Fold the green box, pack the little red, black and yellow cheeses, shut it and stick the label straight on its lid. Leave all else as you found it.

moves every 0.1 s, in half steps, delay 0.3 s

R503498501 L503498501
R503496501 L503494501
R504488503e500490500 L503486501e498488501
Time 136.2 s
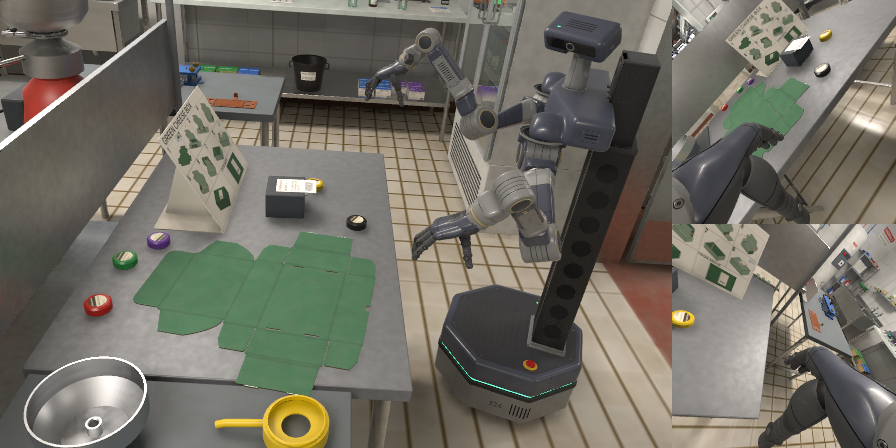C532 R548655696500600500407500537096t515488623i521606624m504606625r487607622l472604602e621658664 L572682511500600500593500463096t515512623i521394624m504394625r487393622l472396602e636683533

R504476503e500478500 L503476501e498478501
R503466501e500468500 L503468501e500470500
R503460501e500462500 L503460501e499462498
R503450501e499454503 L503450501e496454497
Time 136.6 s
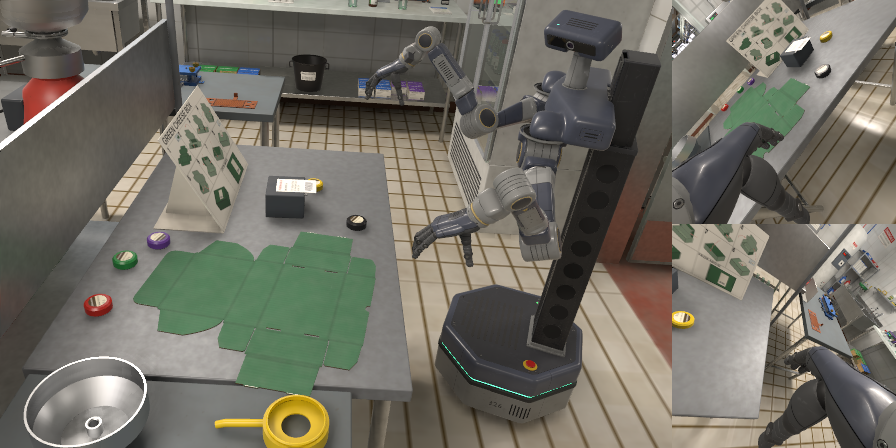C532 R548653696500600500407500537096t515488623i521606624m504606625r487607622l472604602e621657664 L572680511500600500593500463096t515512623i521394624m504394625r487393622l472396602e636682533

R503454501e499456503 L504452503e497458499
R504460503e500462500 L502458504e498462501
R504462503e500464500 L503462501e498462501
R503460501e500462500 L503460501e500460500
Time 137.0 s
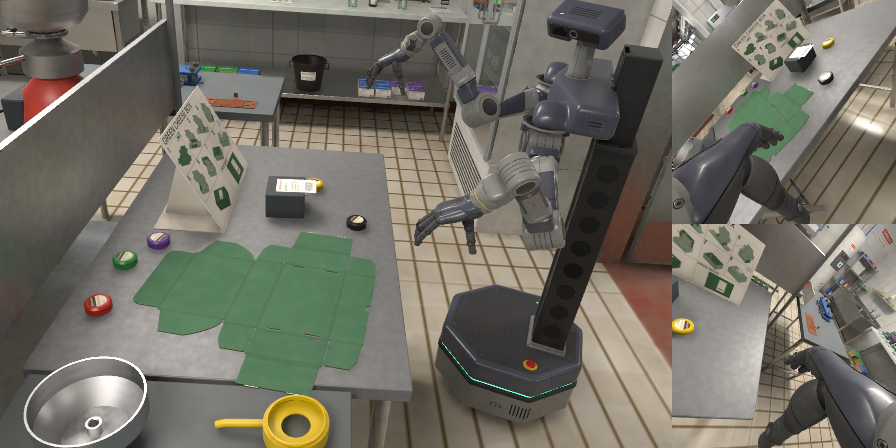C532 R548643696500600500407500537096t515488623i521606624m504606625r487607622l472604602e621648665 L572670511500600500593500463096t515512623i521394624m504394625r487393622l472396602e635673533

R503462501e502462499 L503462501e500462500
R503464501e502464499 L503462501e500464500
R503464501e500466500 L503462501e498464501
R503460501e500462500 L503460501e498460501
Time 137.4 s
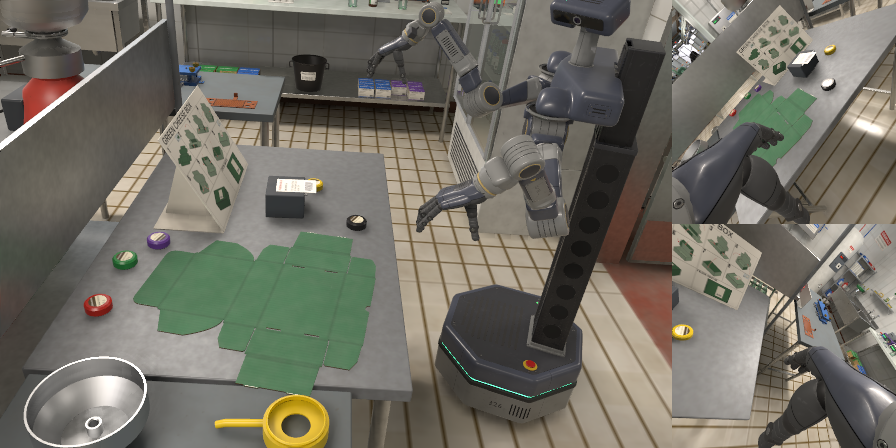C532 R548635696500600500407500537096t515488623i521606624m504606625r487607622l472604602e621640665 L572662511500600500593500463096t515512623i521394624m504394625r487393622l472396602e635665533

R504458503e500458500 L503458501e498458501
R505456502e500458500 L503456501e500458500
R504458500e500460500 L504456503e500458500
R503458501e500460500 L504458503e498460501
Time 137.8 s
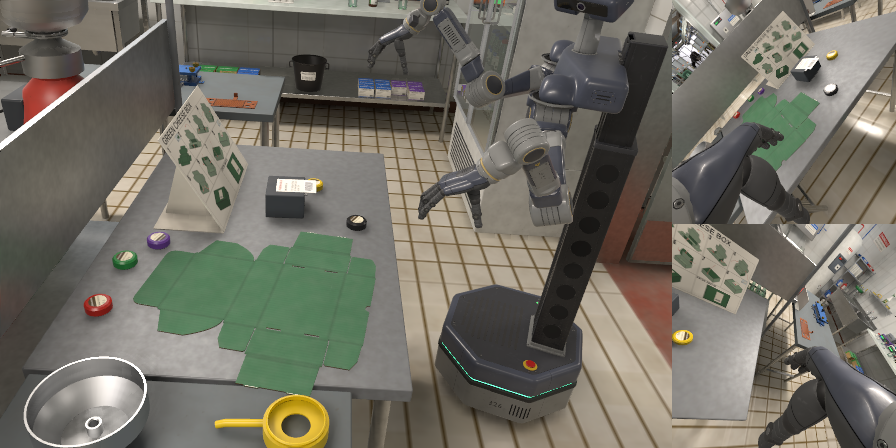C532 R548625696500600500407500537096t515488623i521606624m504606625r487607622l472604602e621629665 L572652511500600500593500463096t515512623i521394624m504394625r487393622l472396602e635654533

R503458501e500458500 L503456501e498458501
R503458501e500458500 L503456501e498458501
R503456501e500456500 L503456501e500458500
R504458503e500458500 L503458501e500460500
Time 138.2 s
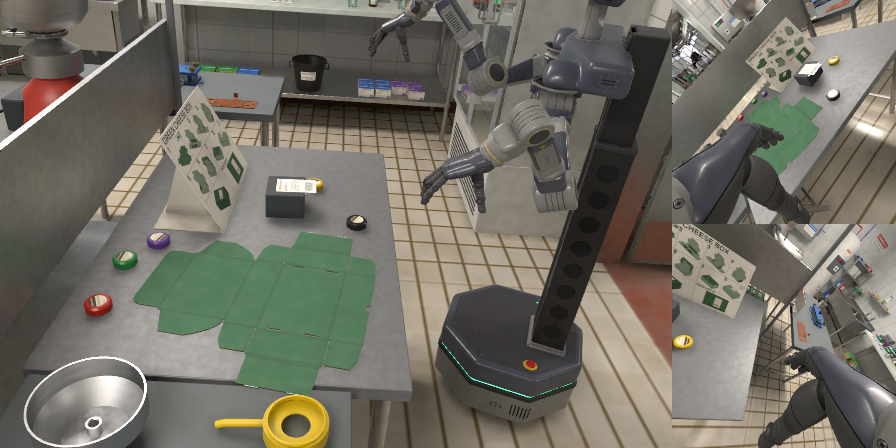C532 R548616696500600500407500537096t515488623i521606624m504606625r487607622l472604602e621620665 L572643511500600500593500463096t515512623i521394624m504394625r487393622l472396602e635645533

R504460503e500462500 L503460501e500462500
R503464501e500466500 L504464503e498464501
R503472501e501470497 L504472503e502470504
R504484503e503482496 L503482501e502480504
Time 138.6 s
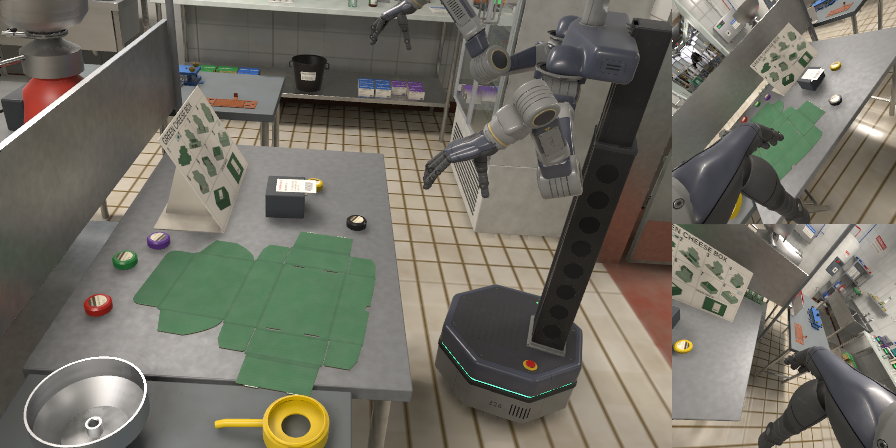C532 R548608696500600500407500537096t515488623i521606624m504606625r487607622l472604602e621613665 L572635511500600500593500463096t515512623i521394624m504394625r487393622l472396602e635638533

L503492501
hold
R503496501
hold
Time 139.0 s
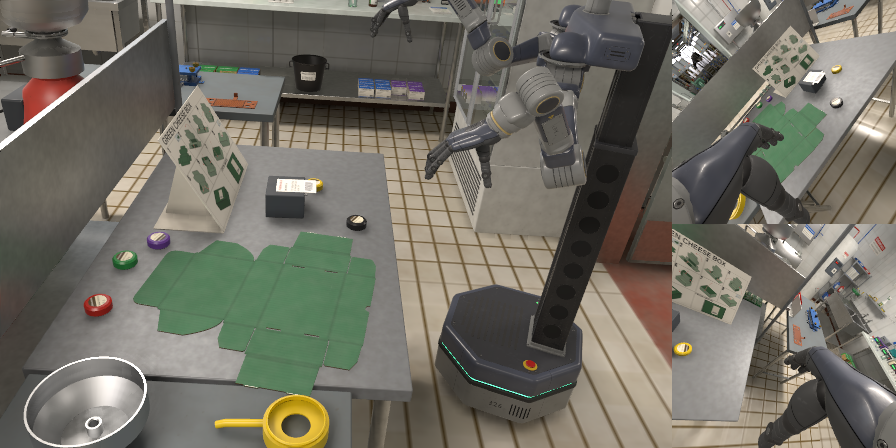C532 R548603696500600500407500537096t515488623i521606624m504606625r487607622l472604602e621606664 L572630511500600500593500463096t515512623i521394624m504394625r487393622l472396602e636631533

hold
hold
B500503501
B500507502
B500512504
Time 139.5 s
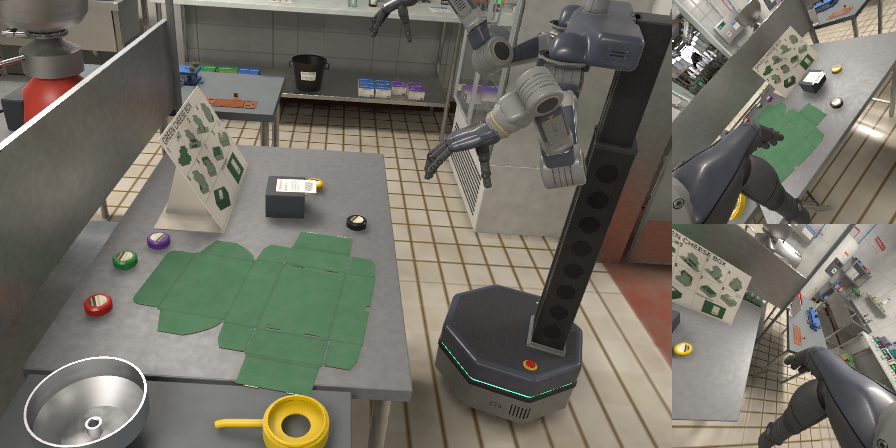C532 R548603696500600500407500537096t515488623i521606624m504606625r487607622l472604602e621606664 L572630511500600500593500463096t515512623i521394624m504394625r487393622l472396602e636631533

B500517506
B500523507
B500527508
B500531509
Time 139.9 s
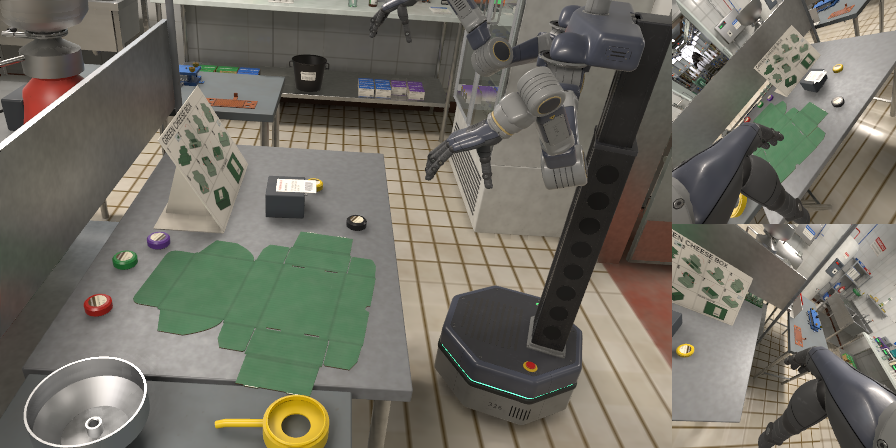C532 R546603692500600500407500536096t515488623i521606624m504606625r487607622l472604602e619606659 L572629507500600500593500464096t515512623i521394624m504394625r487393622l472396602e635631528

B499534511
B499538512
B499542513
B500546514
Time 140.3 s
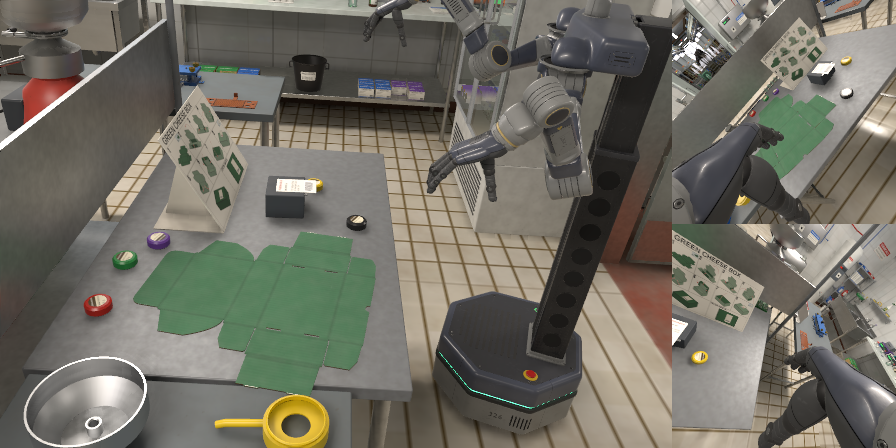C532 R541603678500600500406500534096t515488623i521606624m504606625r487607622l472604602e615606649 L571630494500600500594500466096t515512623i521394624m504394625r487393622l472396602e634631518

B499549515
B499551516
B499553516
B499555517
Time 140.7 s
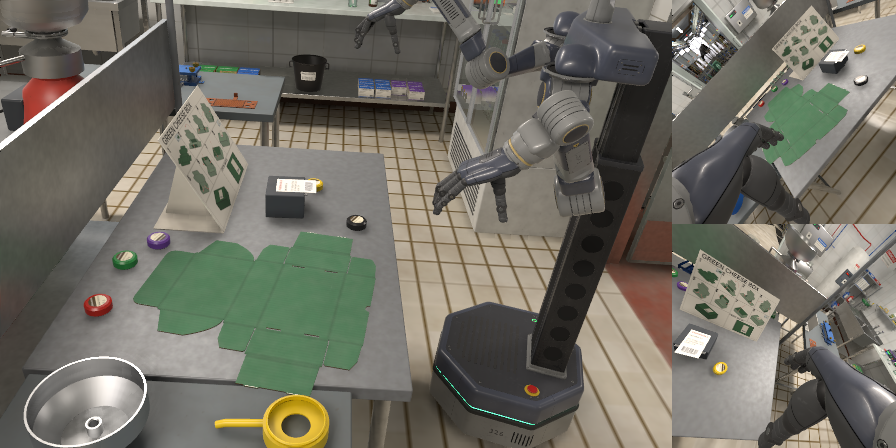C532 R534603655500600500405500530096t515488623i521606624m504606625r487607622l472604602e609606628 L571629472500600500595500470096t515512623i521394624m504394625r487393622l472396602e633631499

B499557518
B499558518
B499559518
B499560518
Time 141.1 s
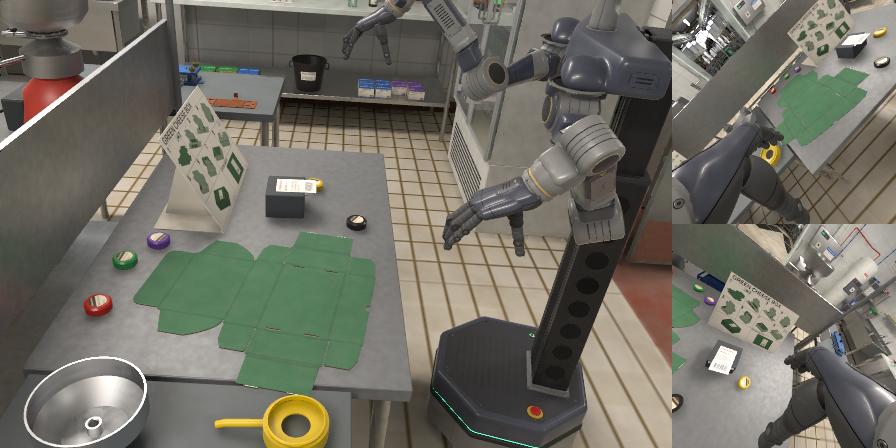C532 R524603621500600500403500524096t515488623i521606624m504606625r487607622l472604602e600606595 L572630440500600500597500475096t515512623i521394624m504394625r487393622l472396602e632631467

B499560519
B499559519
B499558518
B499556517
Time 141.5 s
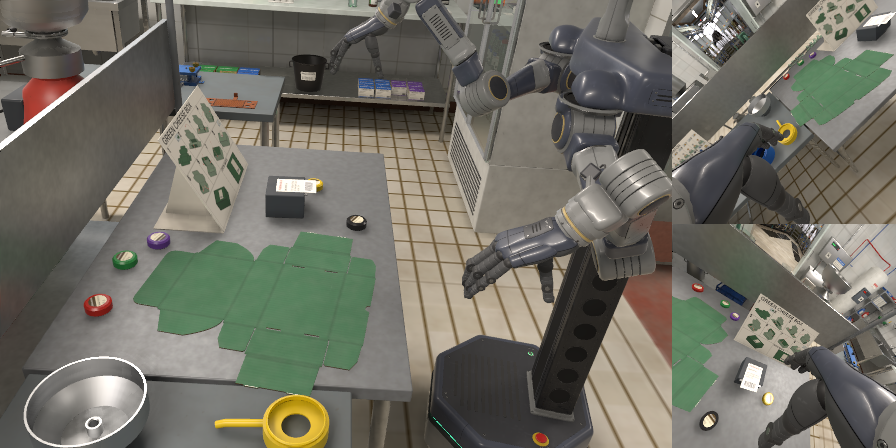C532 R517603591500600500402500520096t515488623i521606624m504606625r487607622l472604602e595606573 L574630413500600500598500480096t515512623i521394624m504394625r487393622l472396602e633631447

B499555517
B499553517
B499551516
B499548515
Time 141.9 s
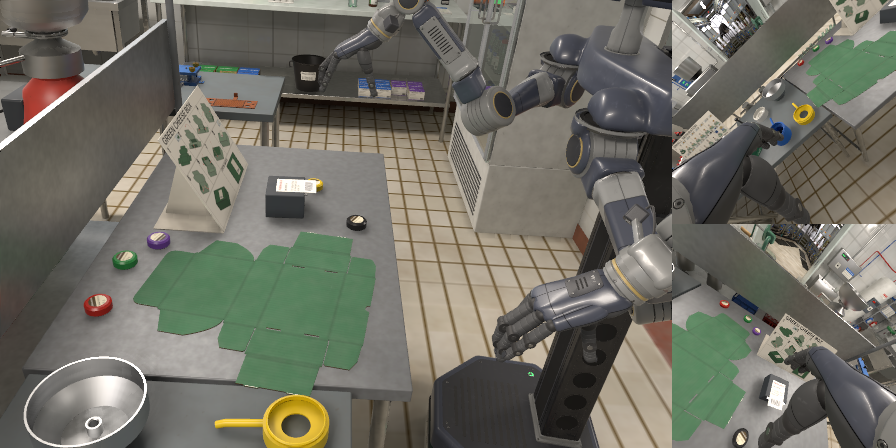C532 R511603553500600500401500513096t515488623i521606624m504606625r487607622l472604602e589606536 L579630379500600500599500486096t515512623i521394624m504394625r487393622l472396602e636631413

B500545514
B500542513
B499539512
B499534511
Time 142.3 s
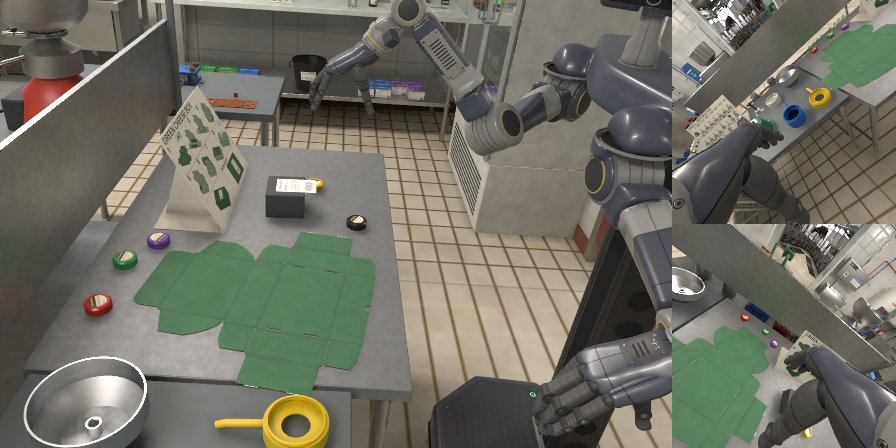C532 R508603523500600500400500509096t515488623i521606624m504606625r487607622l472604602e587606512 L584630353500600500600500491096t515512623i521394624m504394625r487393622l472396602e639631391

B500530509
B500526508
B500522507
B500517505
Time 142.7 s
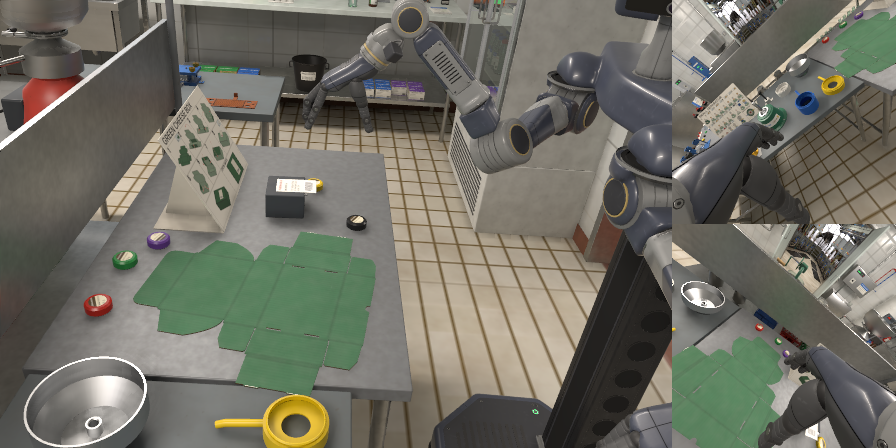C532 R507603504500600500400500505096t515488623i521606624m504606625r487607622l472604602e586606497 L588630336500600500600500494096t515512623i521394624m504394625r487393622l472396602e642631378

B500512503
B500507502
hold
hold
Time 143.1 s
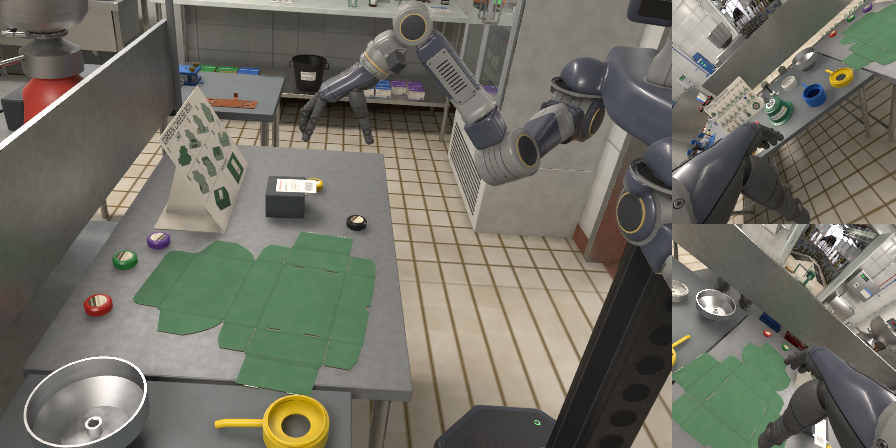C532 R506603490500600500400500503096t515488623i521606624m504606625r487607622l472604602e586606485 L591630324500600500600500496096t515512623i521394624m504394625r487393622l472396602e644631366

hold
hold
hold
hold
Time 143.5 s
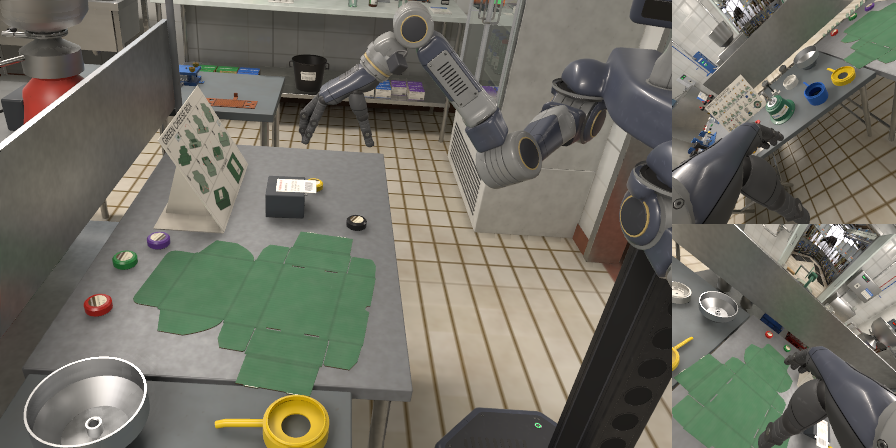C532 R506603489500600500400500503096t515488623i521606624m504606625r487607622l472604602e586606484 L592629323500600500600500497096t515512623i521394624m504394625r487393622l472396602e644631366

hold
hold
R501506506 L497500508
R495542521499502498500 L469518527
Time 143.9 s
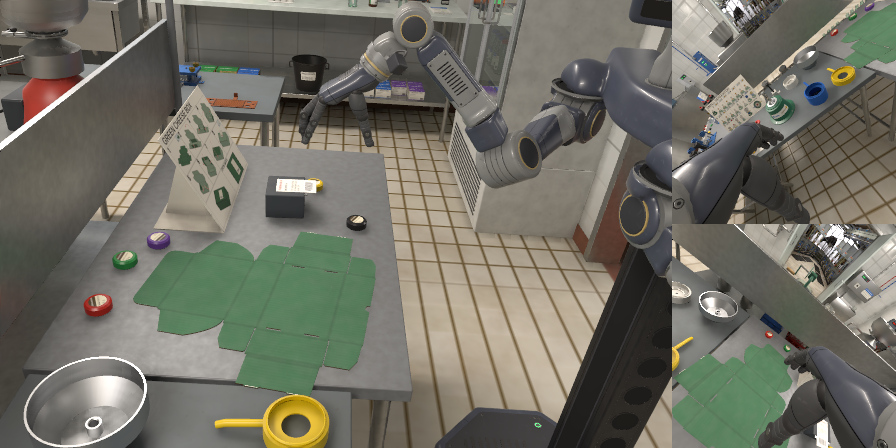C532 R506603488500600500400500503096t515488623i521606624m504606625r487607622l472604602e586606484 L592630323500600500600500497096t515512623i521394624m504394625r487393622l472396602e644631366

R487580536501506497500 L438538547499502498500
R481596543500506496500 L424546558498502496500
R482598545500506496500 L420546560498502496500
R485596546501506497500e504556513 L425544560499502498500
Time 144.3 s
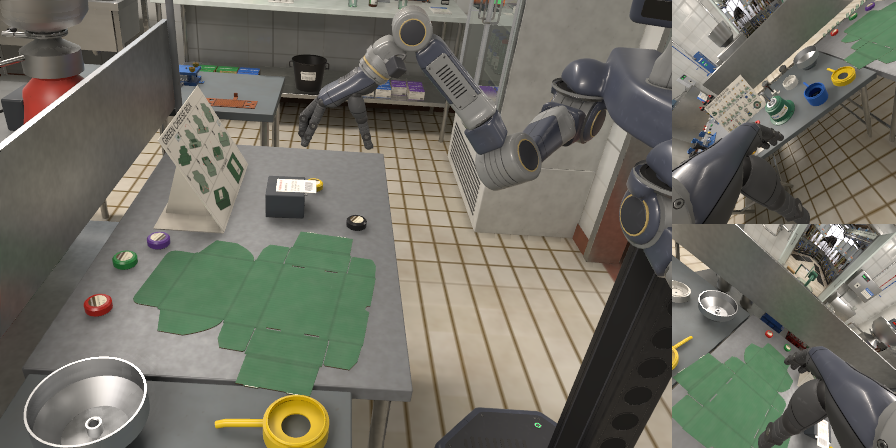C532 R506609491501600500400501504096t515488623i521606624m504606625r487607622l472604602e586613485 L587633326500600500600500497096t515512623i521394624m504394625r487393622l472396602e641636367

R487594545501506497500e504550513 L427544559499502498500
R488592544500506496500 L426544557499502498500
R487592551500506496500 L426544557499502498500e469524518
R488590560501506497500 L424544558499502498500e471520519
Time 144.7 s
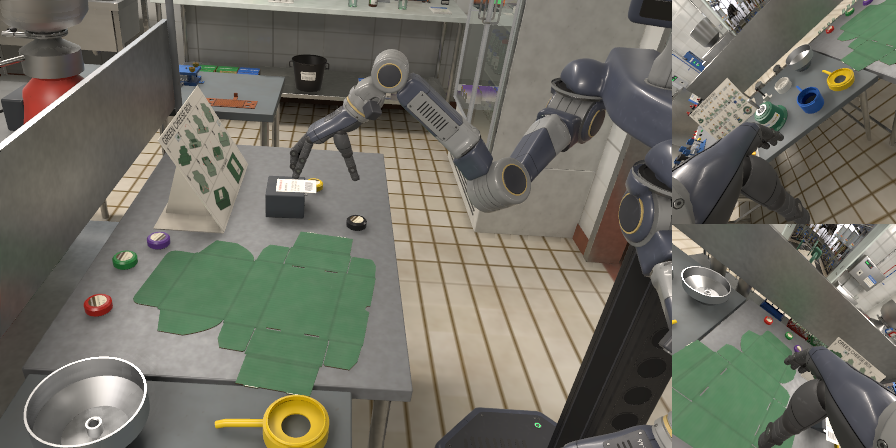C532 R501629499504600501400504508096t515488623i521606624m504606625r487607622l472604602e586623487 L571642337503600499600497495096t515512623i521394624m504394625r487393622l472396602e635643371

R491586567501506497500 L425546560499502498500
R496578572501504497500 L426544562499502498500
R498572577501504497500 L428542563497502499500
R498570581501506497500 L431540568497502499500
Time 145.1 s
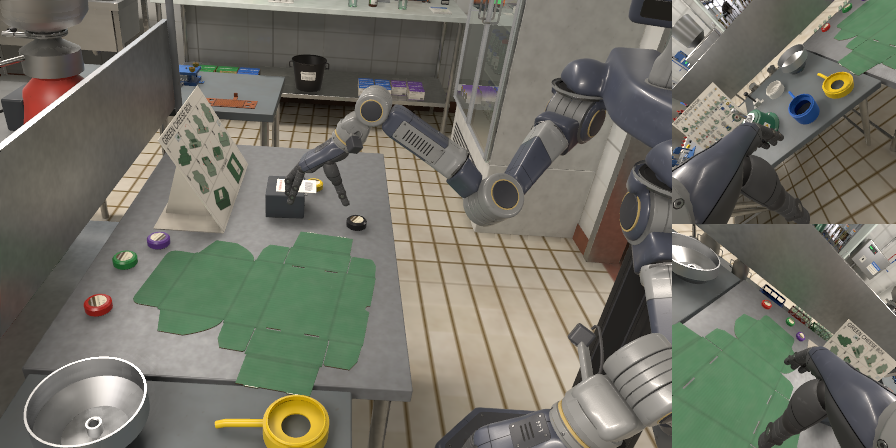C532 R498650510507600501401507513096t515488623i521606624m504606625r487607622l472604602e586633492 L554652350505600498600495494096t515512623i521394624m504394625r487393622l472396602e628649375

R499570583501506497500 L434536573499502498500
R500568580501504497500e490520534 L438534578
R498568581501504497500e490516534 L443532582500502500500
R499570583501504497500e488518539 L446528585
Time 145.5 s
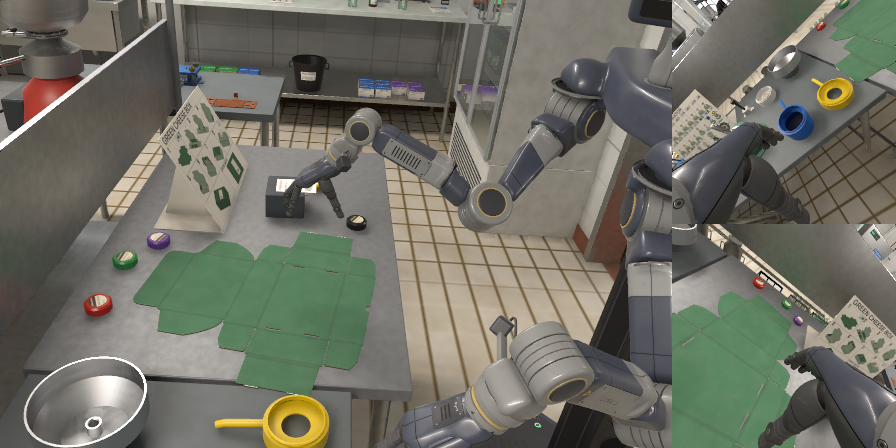C532 R497669529510599501402510517096t515488623i521606624m504606625r487607622l472604602e585643502 L536663366507600497599493492096t515512623i521394624m504394625r487393622l472396602e618653381

R499568583499504498500 L447526587497502499500
R501568582499506498500 L448528589e458498519
R500564576 L445528588499500498500
R501540547502502499500 L447528587
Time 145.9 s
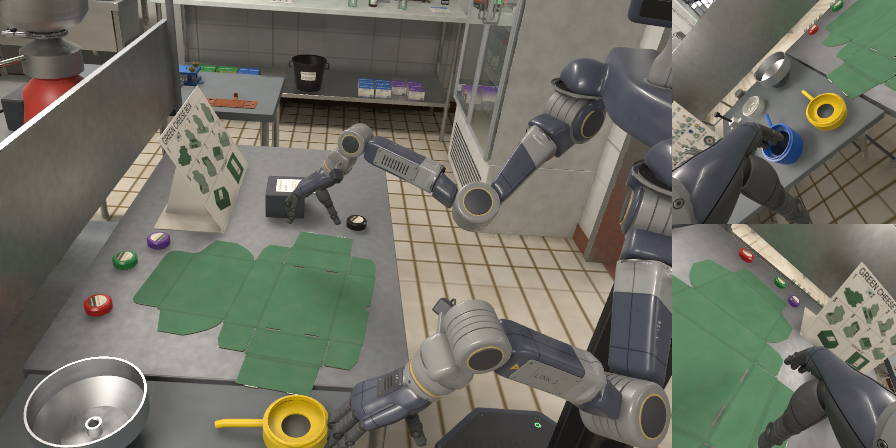C532 R496685547513599501403513520096t515488623i521606624m504606625r487607622l472604602e582647511 L522671383508600497599492491096t515512623i521394624m504394625r487393622l472396602e609656386

R501510515 L447528587500502500500
R503496501 L447528587
L446526585500502500500
L447526587499502498500
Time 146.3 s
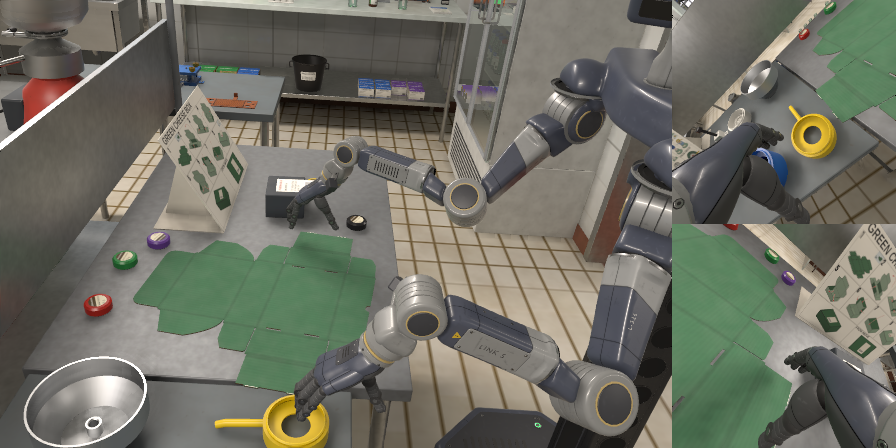C532 R496696560515599501404514523096t515488623i521606624m504606625r487607622l472604602e580649517 L510677403510599496599490490096t515512623i521394624m504394625r487393622l472396602e599655391

L447528587e443478538
L447528587498502501500e445476541
L447526587498502501500e443474551
L447526587
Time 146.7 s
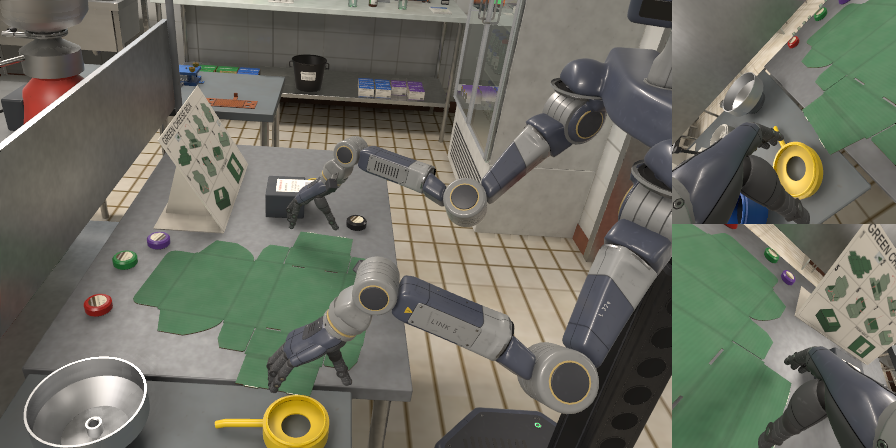C532 R496695560514599501404514523096t515488623i521606624m504606625r487607622l472604602e581649517 L499683419511599496599488489096t515512623i521394624m504394625r487393622l472396602e590653397

L446528585500500500500
L446528585499502498500
L451524581
L471514550
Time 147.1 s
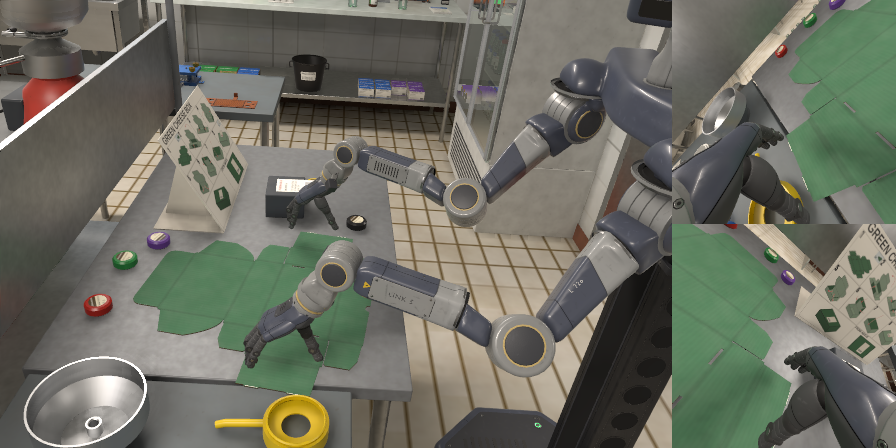C532 R496695560514599501404514523096t515488623i521606624m504606625r487607622l472604602e581649517 L487690439512599494598487488096t515512623i521394624m504394625r487393622l472396602e578647408

L493502517
hold
hold
hold
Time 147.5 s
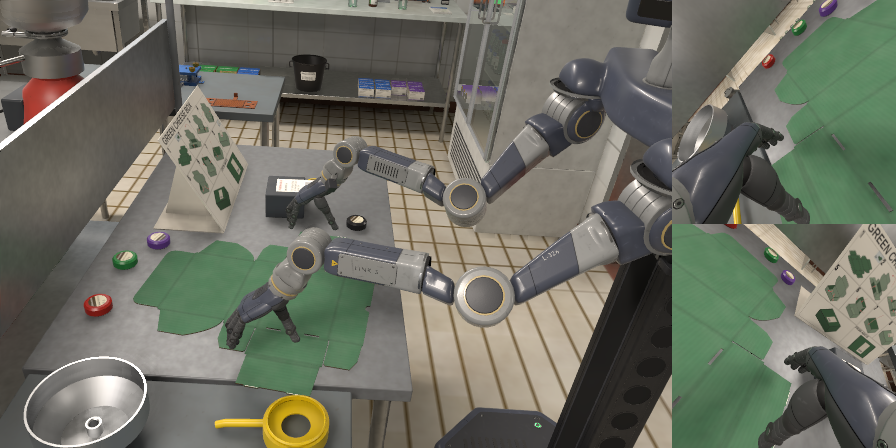C532 R496696560514599501404514523096t515488623i521606624m504606625r487607622l472604602e581649517 L476695455514599494598486487096t515512623i521394624m504394625r487393622l472396602e568639424

hold
hold
L504498500
hold
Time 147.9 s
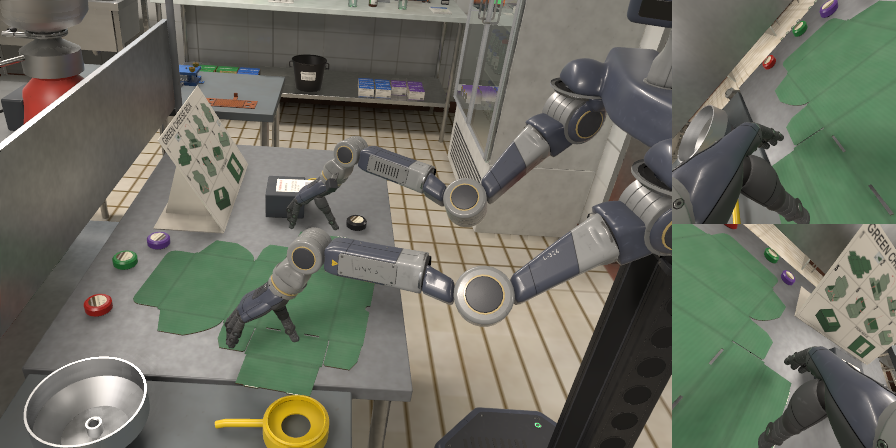C532 R496695560514599501404514523096t515488623i521606624m504606625r487607622l472604602e581649517 L476695455513599494598486487096t515512623i521394624m504394625r487393622l472396602e568639424

L504498498
hold
hold
hold
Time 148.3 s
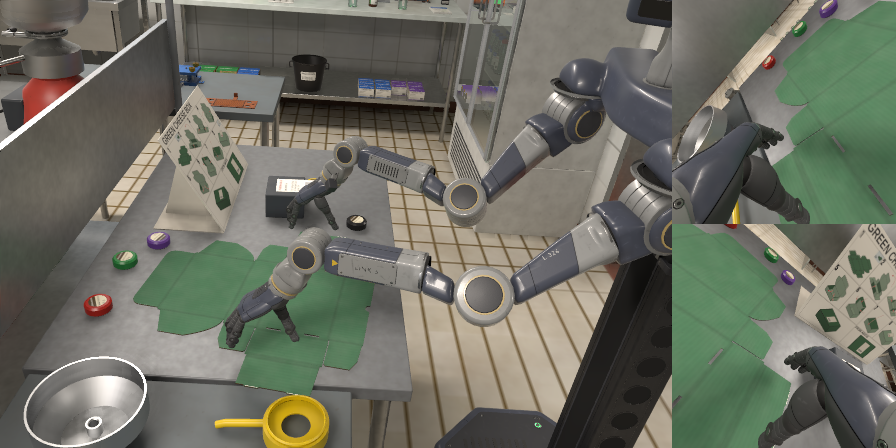C532 R496695560514599501404514523096t515488623i521606624m504606625r487607622l472604602e581649517 L476695455513599494598486487096t515512623i521394624m504394625r487393622l472396602e568640424

Le501506515
Le505514524
Le504514527
Le504512527
Le504510527
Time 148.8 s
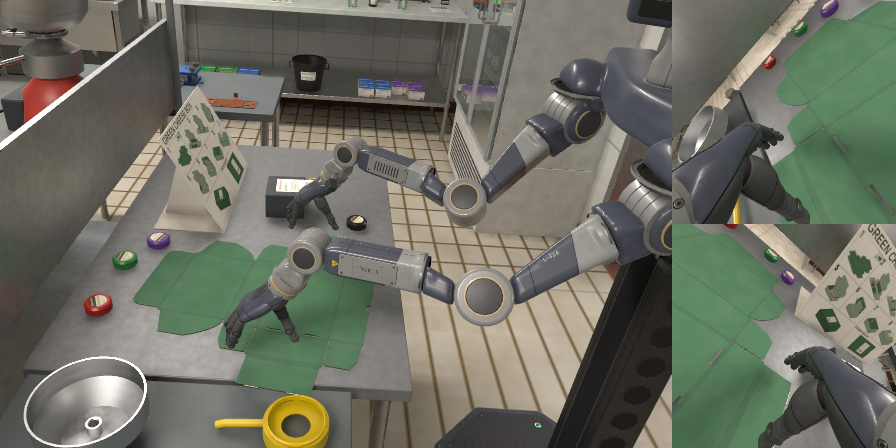C532 R496695560514599501404514523096t515488623i521606624m504606625r487607622l472604602e581649517 L476695454513599494598486487096t515512623i521394624m504394625r487393622l472396602e569640425

Le503508528
Le502504526
hold
hold
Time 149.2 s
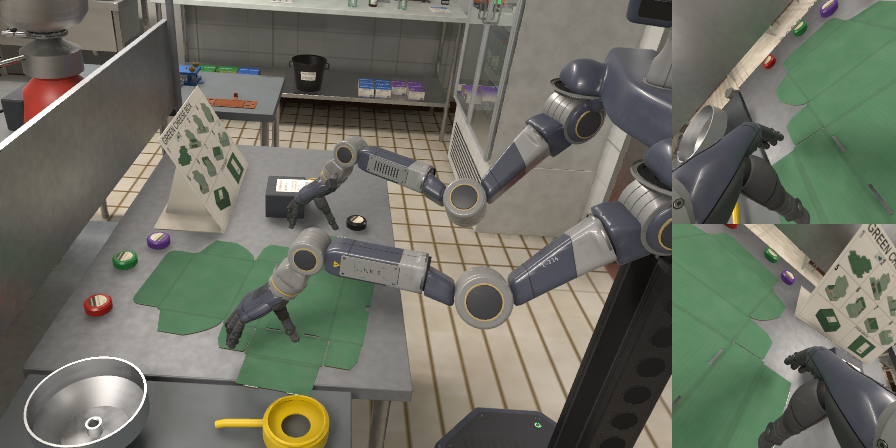C532 R496695560514599501404514523096t515488623i521606624m504606625r487607622l472604602e581649517 L476695455513599494598486487096t515512623i521394624m504394625r487393622l472396602e570645431

hold
hold
Re504512516
Re509524531
Re512528537
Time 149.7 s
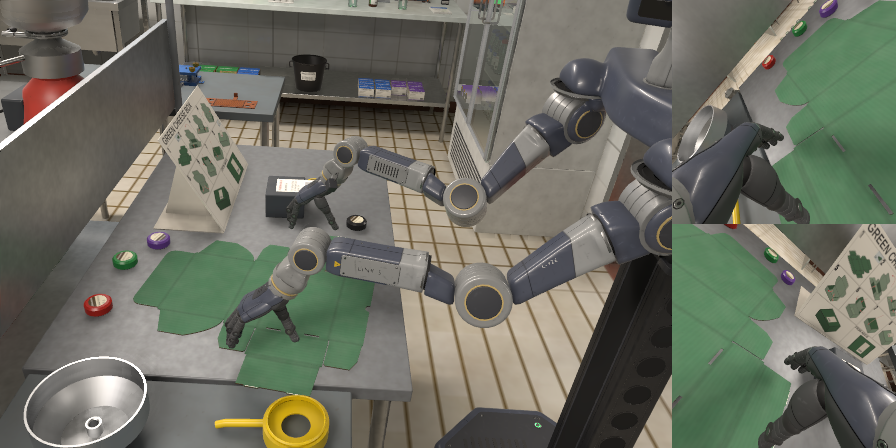C532 R496695560514599501404514523096t515488623i521606624m504606625r487607622l472604602e581649517 L476695455513599494598486487096t515512623i521394624m504394625r487393622l472396602e571645433

Re510524538
Re509522540
Re509518540
Re508516538
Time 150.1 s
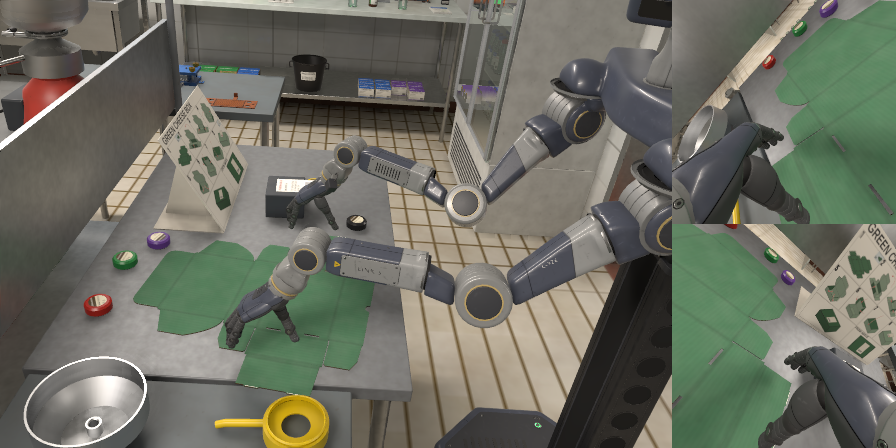C532 R496695560514599501404514523096t515488623i521606624m504606625r487607622l472604602e583653522 L476695455513599494598486487096t515512623i521394624m504394625r487393622l472396602e571645433

Re506512539
Re506510539
Re506508539
hold
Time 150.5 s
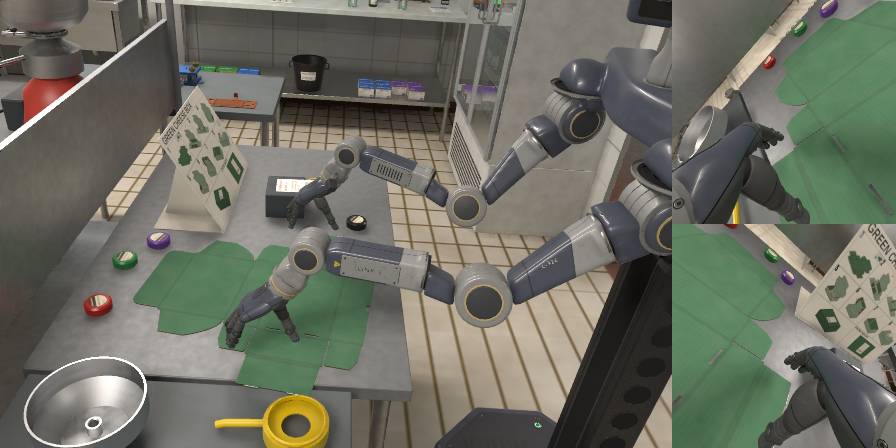C532 R496695560514599501404514523096t515488623i521606624m504606625r487607622l472604602e586659532 L476695455513599494598486487096t515512623i521394624m504394625r487393622l472396602e571645433

hold
hold
R496524482 L504528487
R493550468 L505554475500498500500
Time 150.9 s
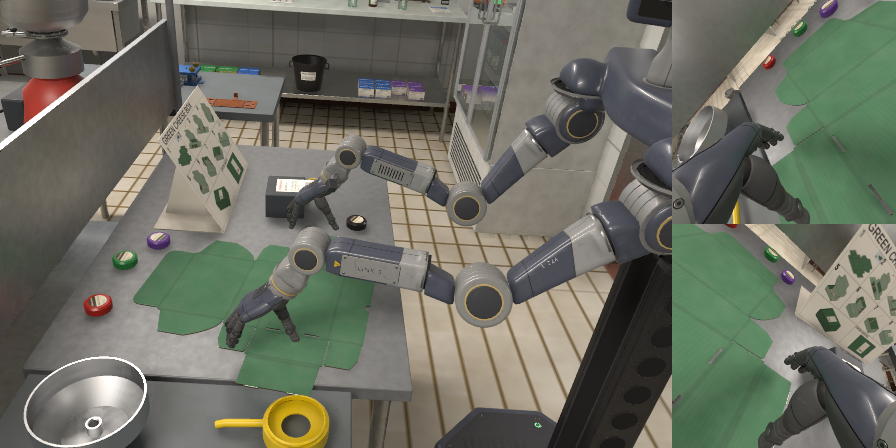C532 R496696560514599501404514523096t515488623i521606624m504606625r487607622l472604602e587660537 L476695455513599494598486487096t515512623i521394624m504394625r487393622l472396602e571645433

R500550473 L509552482
R506532486 L512530496
R516516487 L521514507
R523504484498498501500 L532504511500498500500
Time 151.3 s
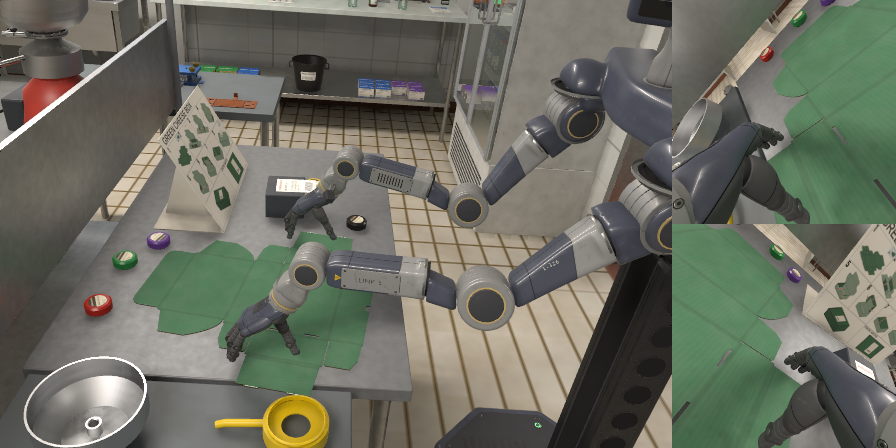C532 R495703556514599501404514523096t515488623i521606624m504606625r487607622l472604602e589661536 L477704451513599494598486488096t515512623i521394624m504394625r487393622l472396602e572647432

R536502487500496500500 L549504504499496498500
R546502493499494498500 L568504497501494497500
R549502496499492498500m500498501 L577504493501494497500m501502501
R552502496499492498500 L579502492499494498500m501503501
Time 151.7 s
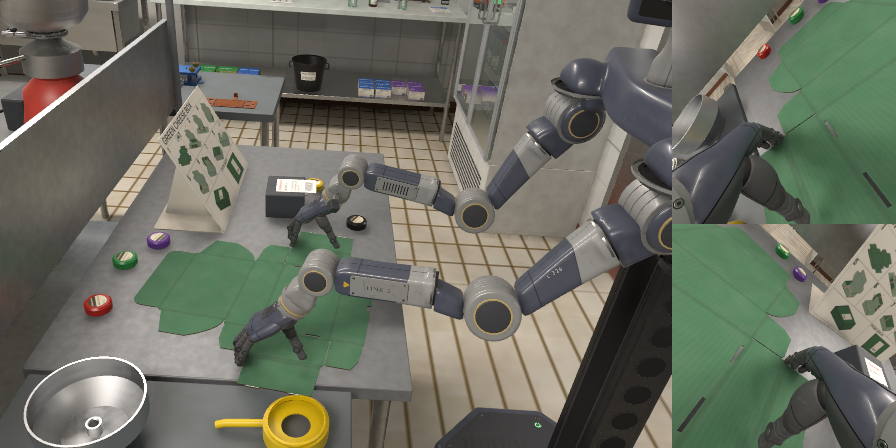C532 R498705553513599501403513522096t515488623i521606624m504608625r487607622l472604602e592664535 L481705453512599494599487489096t515512623i521394624m504392625r487393622l472396602e575651431

R551502495499492498500m500497501 L577502493498492496500
R548502494499492498500 L576502491500492496500m500503501
R547502492501492497500 L576504491501492497500
R547502490500492496500m501497500 L577504488501492497500m500503501
